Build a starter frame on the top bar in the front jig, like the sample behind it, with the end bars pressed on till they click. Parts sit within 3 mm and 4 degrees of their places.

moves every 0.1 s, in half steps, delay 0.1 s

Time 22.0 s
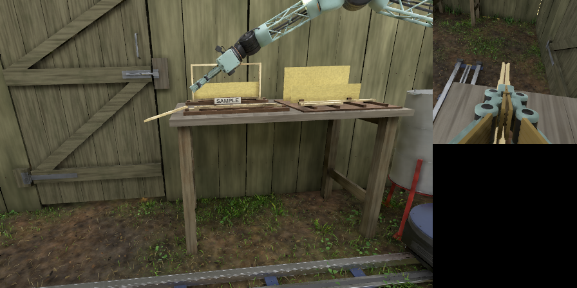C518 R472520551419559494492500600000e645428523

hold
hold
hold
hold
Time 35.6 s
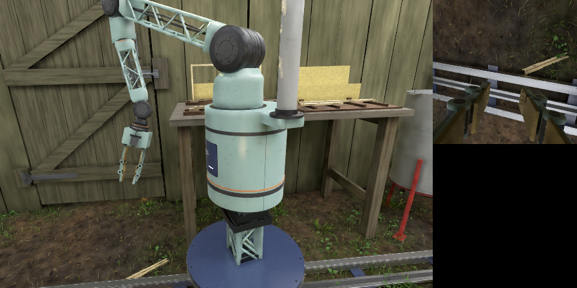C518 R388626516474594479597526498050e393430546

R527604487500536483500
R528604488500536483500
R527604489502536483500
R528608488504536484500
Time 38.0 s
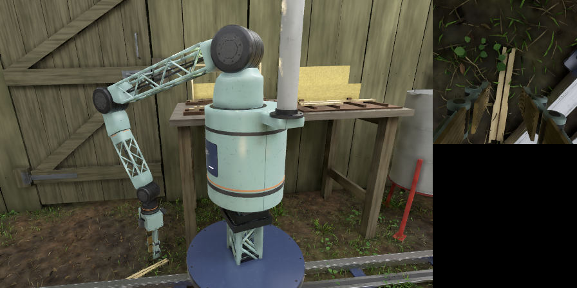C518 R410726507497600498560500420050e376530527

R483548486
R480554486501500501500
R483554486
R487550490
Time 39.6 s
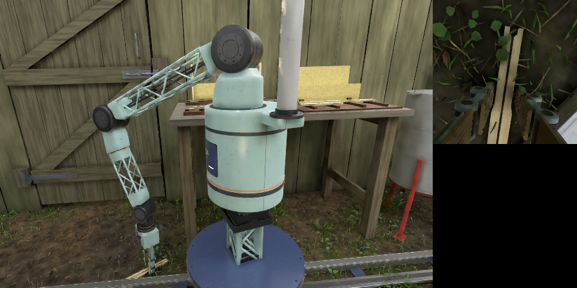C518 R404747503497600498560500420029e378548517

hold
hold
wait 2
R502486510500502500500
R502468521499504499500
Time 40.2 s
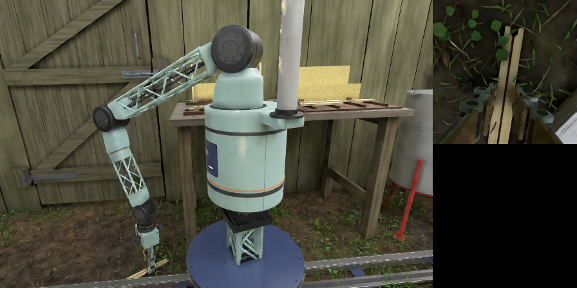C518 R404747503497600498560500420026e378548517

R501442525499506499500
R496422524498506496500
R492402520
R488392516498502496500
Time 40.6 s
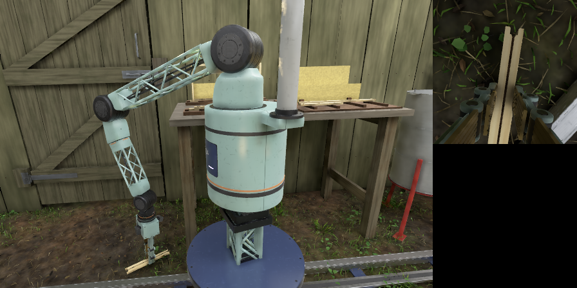C518 R404733508497600498556500417026e377538523

R482388513498504496500
R479388510500506494500
R478388509501516490500
R475388509504526487500
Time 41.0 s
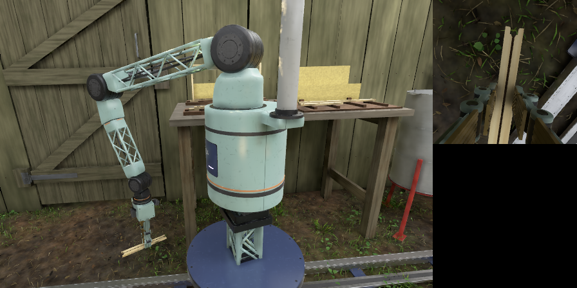C518 R401710510498600498553499415026e373515527

R473388508505538486500
R473388508505544486500
R473388508505550486500
R472388506505552489500
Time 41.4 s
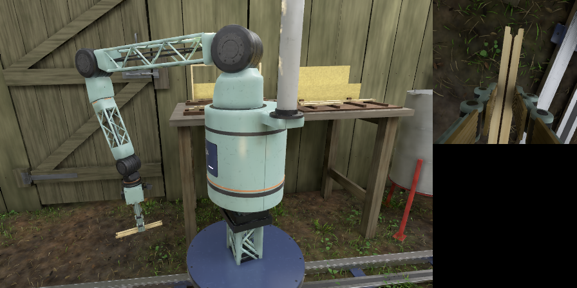C518 R396686512506600501527499404026e368490522

R472388503503554491500
R470388505501556493500
R470390505498558493500
R469390504496558496500
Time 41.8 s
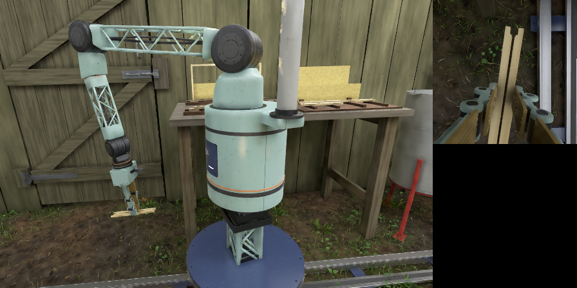C518 R390663514511599500488501401026e368465519

R469392504494558497500
R468396505494558500500
R468398505493560502500
R465396505490562502500
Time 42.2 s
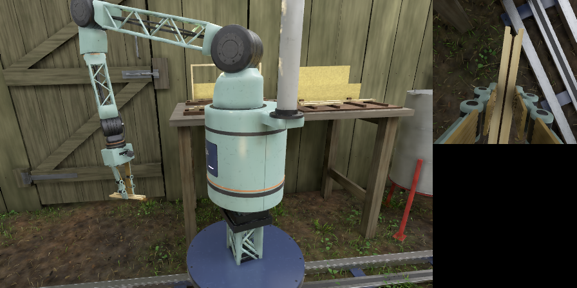C518 R383641515510599493449499414026e374441521

R462396505487562505500
R462398505486560506500
R456398505485560507500
R456398505482558508500
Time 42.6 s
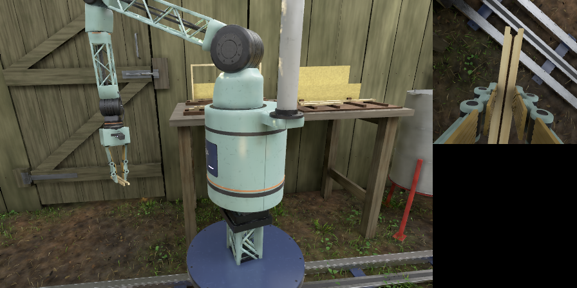C518 R376619516502599484417492445026e384421524

R455398507480558509500
R452398507479560510500
R451398505479558510500
R449398507478558512500
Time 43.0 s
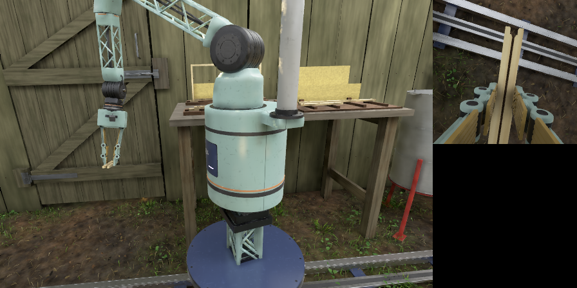C518 R367598518487596475403483485026e396403527

R448398508476558513500
R448398508475556515500
R445396508474554516500
R442396508472554518500
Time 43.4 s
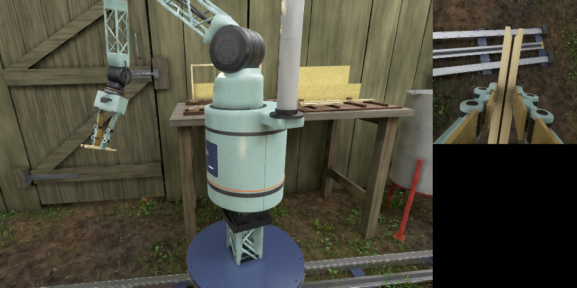C518 R357577519468590470407476528026e407389528

R441396507472552518500
R442396508471550519500
R439396509471548519500
R439396509471548522500
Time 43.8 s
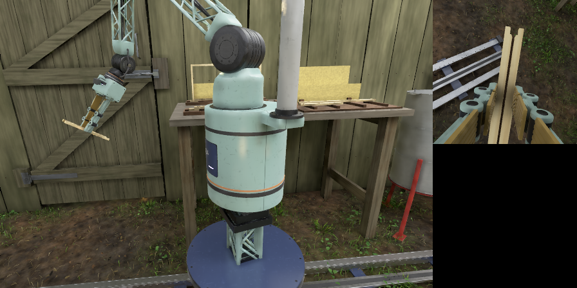C518 R346556521447580470427476564026e418377526

R438396507472546523500
R438396510472544523500
R438398510471540525500
R438398510471540525500
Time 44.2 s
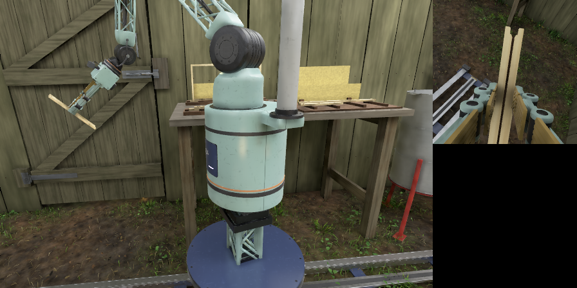C518 R334535523429566476455483588026e425368521

R438398510471538528500
R438398507474536527500
R442400508477532527500
R444406507479528527500
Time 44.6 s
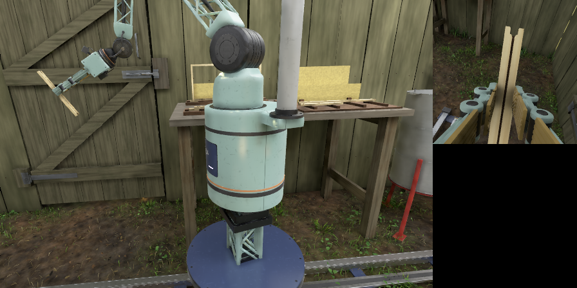C518 R322514525414550486481496598026e428362515

R451418508488518524500
R459432505496508518500
R469448504502502513500
R477464503503500508500
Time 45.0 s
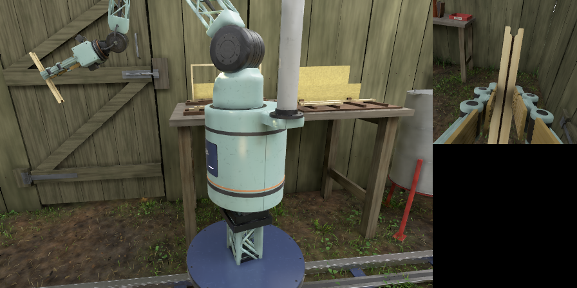C518 R313498526408537492492501600026e430358509

R489480503
hold
hold
R499500499499500501500
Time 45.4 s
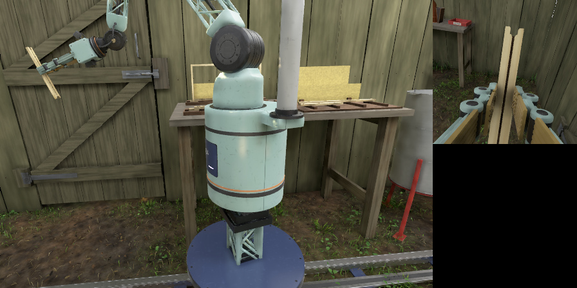C518 R310495526407535492492500600026e431357507

hold
hold
B499500500
B495501500
B490503500
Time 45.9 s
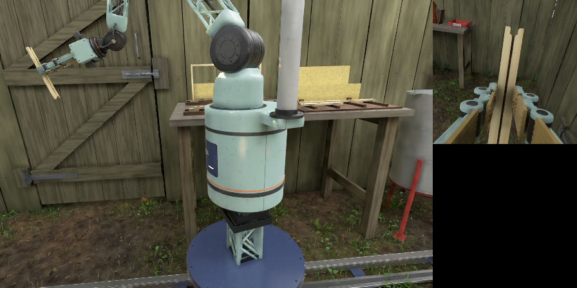C518 R310495526406534492492500600026e430358508

R501498501 B485504500
B481504500
B477505500
B473507500
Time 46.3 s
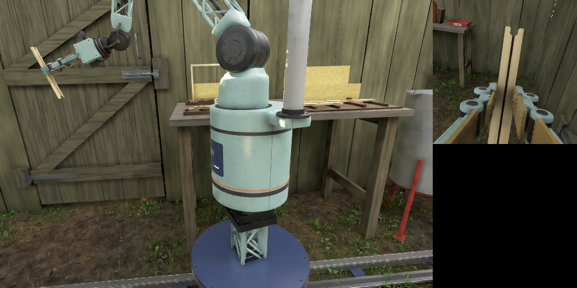C518 R316495527406534492492500600026e436358508

B469508500
B466509500
B462510500
B458510500
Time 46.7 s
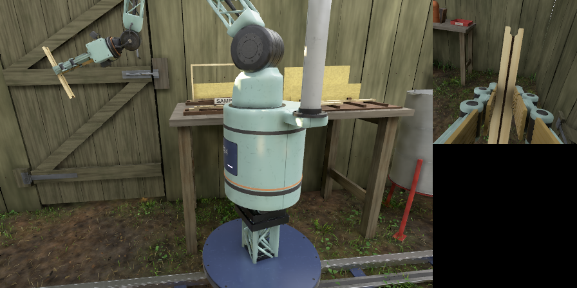C518 R329495528406534492492500600026e449358509

B454511500
B450512500
B447513500
B444514500
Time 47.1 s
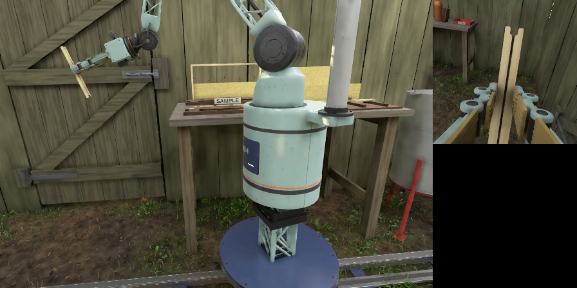C518 R348495529406534492491500600026e468358511

B442515500
B439515500
B437515500
B435516500
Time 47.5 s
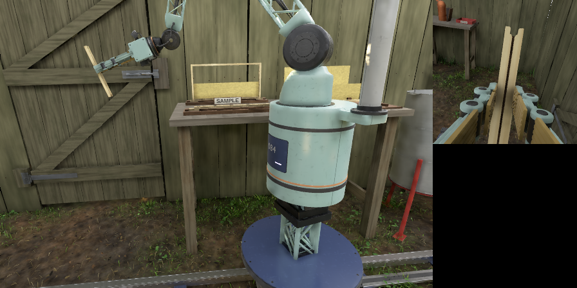C518 R373495531406534492491500600026e493358513

B433517500
B430517500
B429518500
B428518500
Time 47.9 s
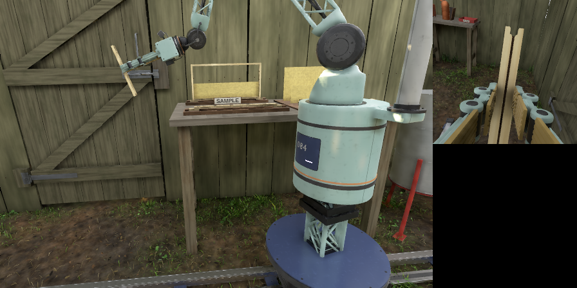C518 R402495534406534492492500600026e522358515

B427518500
B426518500
B425518500
B425519500
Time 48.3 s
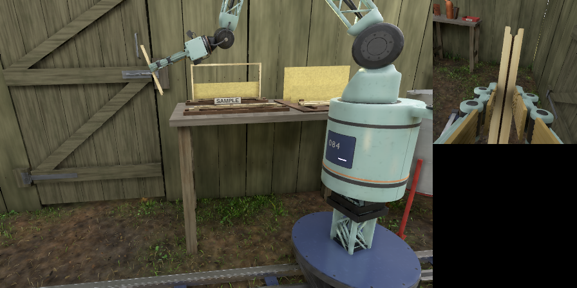C518 R433495536406534492491500600026e553358518

B425519500
B426518500
B426518500
B427518500
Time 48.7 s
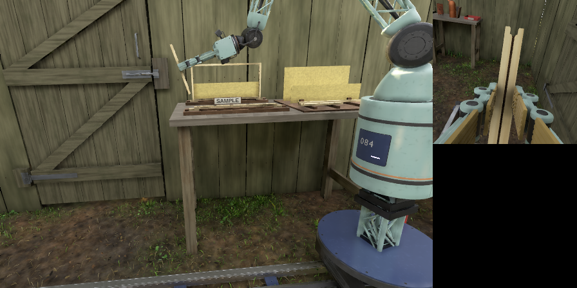C518 R465495539406534492492500600026e585358521

B428518500
B429518500
B430517500
B432517500
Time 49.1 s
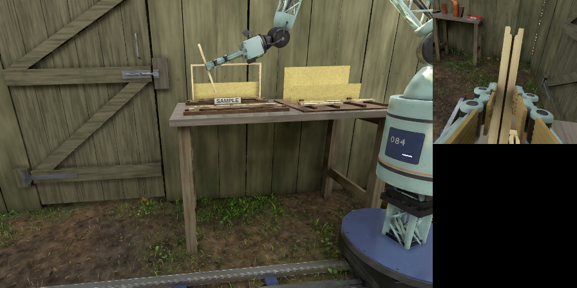C518 R496495541406534492492500600026e616358523

B434516500
B437515500
B439515500
B442515500
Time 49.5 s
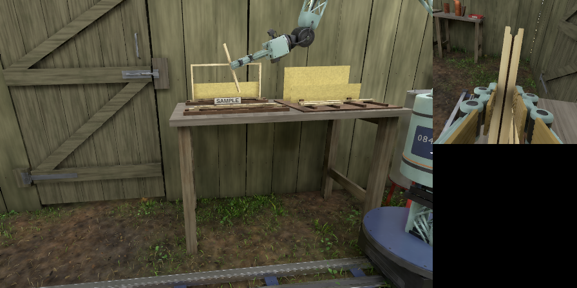C518 R525495544406534492492500600026e645358525

B445514500
B448513500
B451512500
B454511500
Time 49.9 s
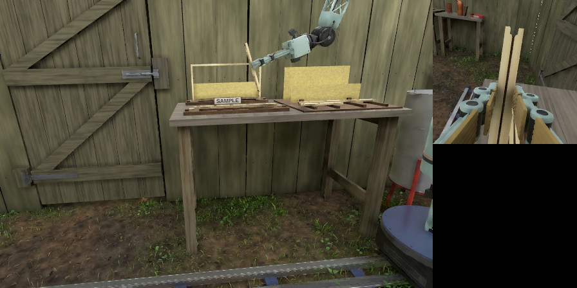C518 R549495546406534492492500600026e669358527

B457510500
B461510500
B465509500
B469508500
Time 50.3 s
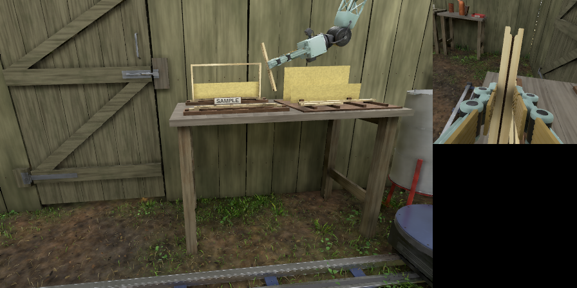C518 R567495547406534492492500600026e687358529

B473507500
B478505500
B482504500
B486504500
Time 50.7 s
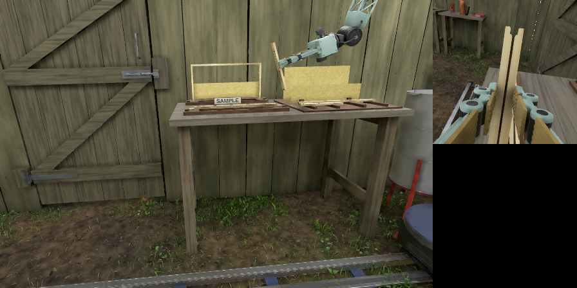C518 R579495548406534492492500600026e699358530

B490503500
B494501500
hold
hold
